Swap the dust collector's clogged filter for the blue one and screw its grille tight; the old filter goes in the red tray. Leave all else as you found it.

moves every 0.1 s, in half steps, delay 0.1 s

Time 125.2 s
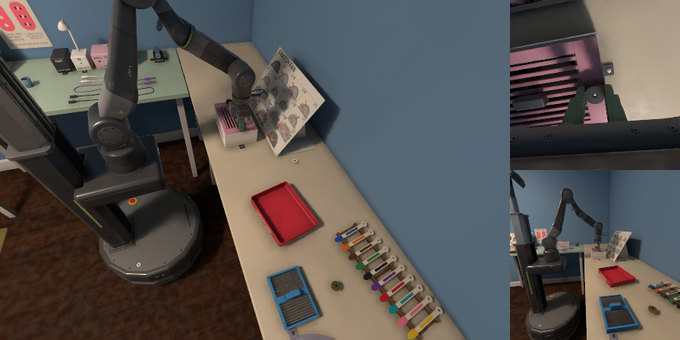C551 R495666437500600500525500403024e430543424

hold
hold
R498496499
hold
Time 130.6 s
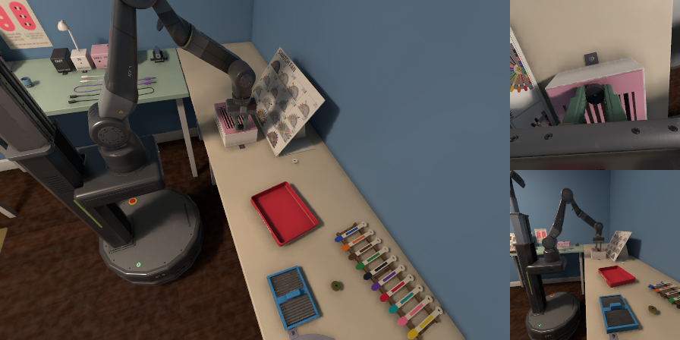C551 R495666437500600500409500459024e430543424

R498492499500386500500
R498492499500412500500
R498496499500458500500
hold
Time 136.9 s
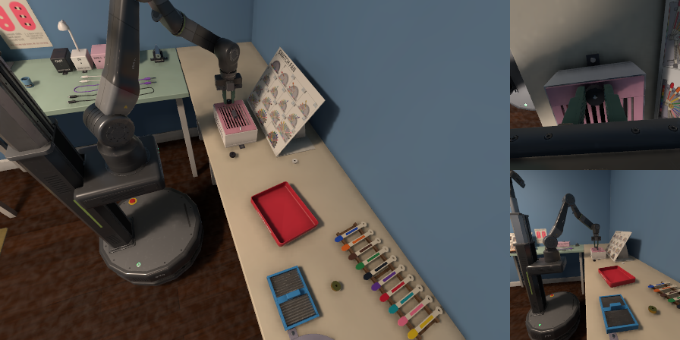C551 R480667481500600500588500548024e423546443

R499492497498390499500
R501492498500392500500
R501490498500392500500
R501490498498392499500
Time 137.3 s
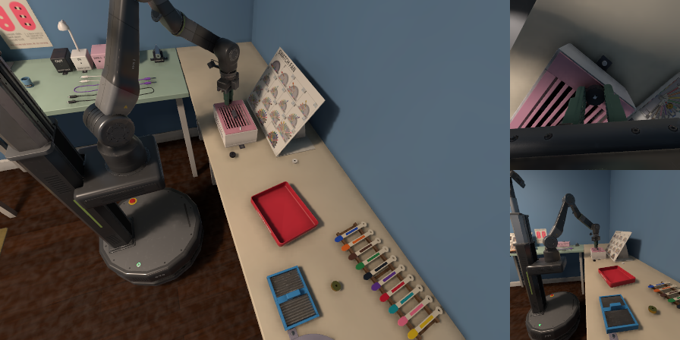C551 R479667481500600500524500597024e422546443

R501490498498392499500
R501490498500390500500
R500490500500390500500
R500490500500392500500
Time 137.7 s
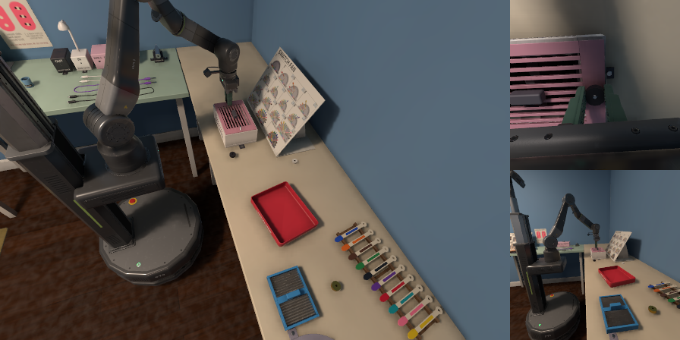C551 R480667481500600500444500583024e422546443

R500490500500392500500
R500490500500392500500
R499490502500392500500
R499490502500392500500
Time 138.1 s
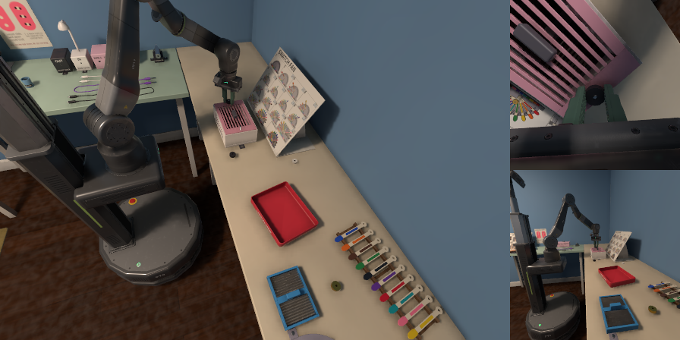C551 R480667480500600500403500525024e422546443

R499490502500392500500
R499490502500390500500
R497490501500390500500
R497492501500392500500
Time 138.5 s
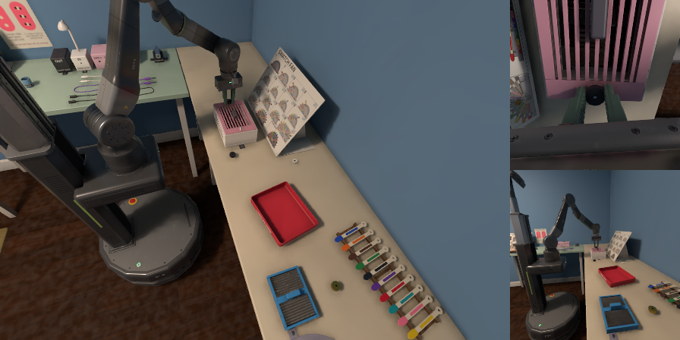C551 R480667480500600500422500437024e423546443

R497492501500392500500
R496492500500392500500
R496492500500392500500
R496492500500392500500
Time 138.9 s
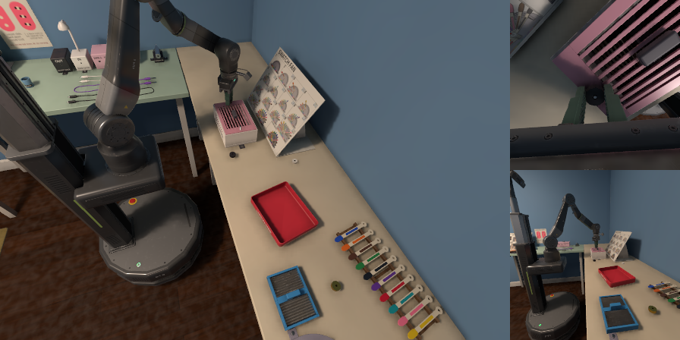C551 R480666481500600500494500400024e422546443

R496492500500392500500
R497492498500416500500
R497492498500460500500
hold
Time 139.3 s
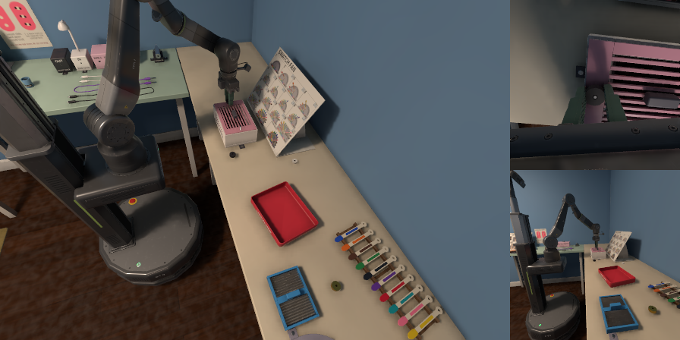C551 R480666481500600500558500418024e422546443

hold
R497492498500500500513
hold
hold
hold
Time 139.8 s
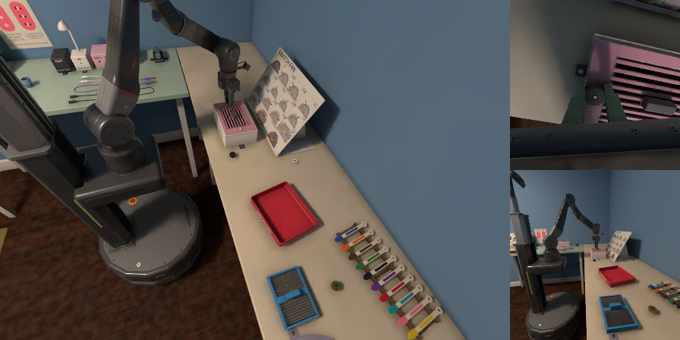C551 R480666481500600500559500420034e422545443

R497494498
hold
R499500497500508500500
R499500497500548500500
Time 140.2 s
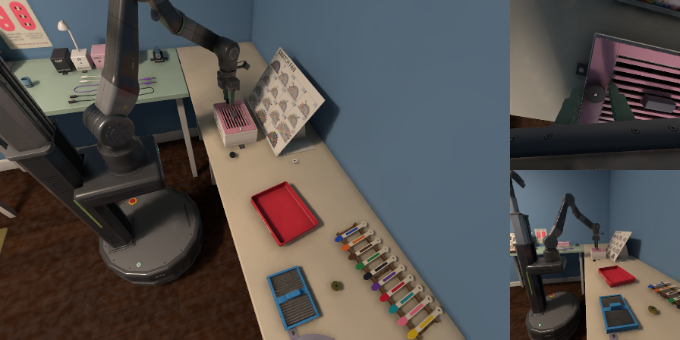C551 R480666481500600500557500418037e422545442

R499500497500590500500
R498502499500608500500
R498502499500612500500
R498500499500612500500
